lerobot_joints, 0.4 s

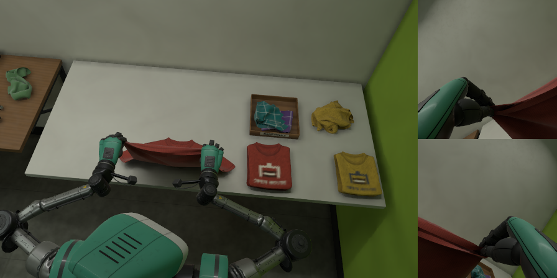R joints 75 57 -58 136 12 -79 71, 540 -143 1129, 72 0 -70, 70 -1 72, 0, tips 15 46 125, 23 56 127, 4 53 126, -13 47 122, -27 49 109. L joints 74 67 -57 138 15 -72 72, 537 179 1128, 72 0 -69, -69 0 -72, 0, tips 15 -47 125, 23 -56 127, 8 -56 127, -12 -47 121, -28 -49 110. Torso joints 230. Base. Camera -196 -190 2262, 57 4 -82, 10 -100 2
{"right_j1.pos": 74.9, "right_j2.pos": 57.3, "right_j3.pos": -57.6, "right_j4.pos": 136.3, "right_j5.pos": 11.8, "right_j6.pos": -78.7, "right_j7.pos": 70.9, "right_grip.pos": 0, "right_thumb_x.pos": 15.3, "right_thumb_y.pos": 45.7, "right_thumb_z.pos": 124.8, "right_index_x.pos": 22.9, "right_index_y.pos": 55.6, "right_index_z.pos": 127.2, "right_middle_x.pos": 3.9, "right_middle_y.pos": 53.2, "right_middle_z.pos": 125.6, "right_ring_x.pos": -12.6, "right_ring_y.pos": 46.5, "right_ring_z.pos": 121.7, "right_little_x.pos": -27.1, "right_little_y.pos": 48.8, "right_little_z.pos": 109.3, "left_j1.pos": 74.3, "left_j2.pos": 66.7, "left_j3.pos": -56.6, "left_j4.pos": 138.3, "left_j5.pos": 14.7, "left_j6.pos": -71.9, "left_j7.pos": 72.3, "left_grip.pos": 0, "left_thumb_x.pos": 15.3, "left_thumb_y.pos": -46.5, "left_thumb_z.pos": 124.6, "left_index_x.pos": 22.8, "left_index_y.pos": -55.6, "left_index_z.pos": 126.9, "left_middle_x.pos": 7.6, "left_middle_y.pos": -55.8, "left_middle_z.pos": 127.5, "left_ring_x.pos": -12.2, "left_ring_y.pos": -47.2, "left_ring_z.pos": 121.5, "left_little_x.pos": -27.6, "left_little_y.pos": -48.6, "left_little_z.pos": 109.7, "t1.pos": 230.0, "forward.pos": 0.0, "left.pos": 0.0, "turn_left.pos": 0.0}

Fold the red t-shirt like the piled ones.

{"right_j1.pos": 86.0, "right_j2.pos": 51.2, "right_j3.pos": -50.7, "right_j4.pos": 131.1, "right_j5.pos": 30.6, "right_j6.pos": -88.0, "right_j7.pos": 61.9, "right_grip.pos": 0, "right_thumb_x.pos": 20.8, "right_thumb_y.pos": 86.9, "right_thumb_z.pos": 101.1, "right_index_x.pos": 18.3, "right_index_y.pos": 27.3, "right_index_z.pos": 113.9, "right_middle_x.pos": 4.5, "right_middle_y.pos": 41.4, "right_middle_z.pos": 119.5, "right_ring_x.pos": -12.6, "right_ring_y.pos": 47.2, "right_ring_z.pos": 121.7, "right_little_x.pos": -27.5, "right_little_y.pos": 49.6, "right_little_z.pos": 109.3, "left_j1.pos": 86.8, "left_j2.pos": 62.7, "left_j3.pos": -51.0, "left_j4.pos": 133.3, "left_j5.pos": 36.1, "left_j6.pos": -79.9, "left_j7.pos": 62.0, "left_grip.pos": 0, "left_thumb_x.pos": 21.4, "left_thumb_y.pos": -87.8, "left_thumb_z.pos": 100.1, "left_index_x.pos": 18.9, "left_index_y.pos": -29.5, "left_index_z.pos": 114.3, "left_middle_x.pos": 5.3, "left_middle_y.pos": -39.1, "left_middle_z.pos": 118.5, "left_ring_x.pos": -12.2, "left_ring_y.pos": -47.3, "left_ring_z.pos": 121.4, "left_little_x.pos": -27.7, "left_little_y.pos": -48.5, "left_little_z.pos": 109.7, "t1.pos": 230.0, "forward.pos": -0.2, "left.pos": 0.2, "turn_left.pos": 0.0}
